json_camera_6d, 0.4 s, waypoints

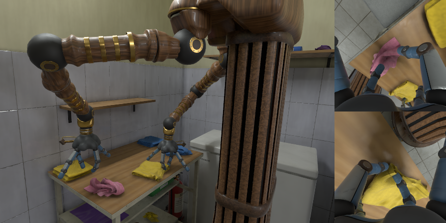R -4 355 1267, -6 99 10, -49 6 -87, 22, tips 0 -20 179, 146 0 158, 0 22 179, -146 0 158. L -404 284 1000, -2 98 17, -88 -10 47, 55, tips 0 37 179, 146 0 157, 0 -37 179, -143 0 161. Base. Camera 592, 3 -98 -17
{"right": {"position": [-0.004, 0.355, 1.267], "rotation": [0.870, 0.105, -0.481, -0.488, 0.059, -0.871], "gripper": 0.022, "thumb": [0.000, -0.020, 0.179], "index": [0.146, 0.000, 0.158], "middle": [0.000, 0.022, 0.179], "ring": [-0.146, 0.000, 0.158]}, "left": {"position": [-0.404, 0.284, 1.000], "rotation": [-0.476, 0.142, -0.868, -0.879, -0.103, 0.465], "gripper": 0.055, "thumb": [0.000, 0.037, 0.179], "index": [0.146, 0.000, 0.157], "middle": [0.000, -0.037, 0.179], "ring": [-0.143, 0.000, 0.161]}, "base": [0.000, 0.000, 0.000]}

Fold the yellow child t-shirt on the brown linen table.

{"right": {"position": [-0.003, 0.356, 1.267], "rotation": [0.873, 0.106, -0.476, -0.484, 0.068, -0.872], "gripper": 0.006, "thumb": [0.000, -0.012, 0.179], "index": [0.146, 0.000, 0.158], "middle": [0.000, 0.012, 0.179], "ring": [-0.146, 0.000, 0.158]}, "left": {"position": [-0.404, 0.284, 1.000], "rotation": [-0.476, 0.142, -0.868, -0.879, -0.103, 0.465], "gripper": 0.055, "thumb": [0.000, 0.037, 0.179], "index": [0.145, 0.000, 0.158], "middle": [0.000, -0.037, 0.179], "ring": [-0.145, 0.000, 0.158]}, "base": [0.000, 0.000, 0.000]}
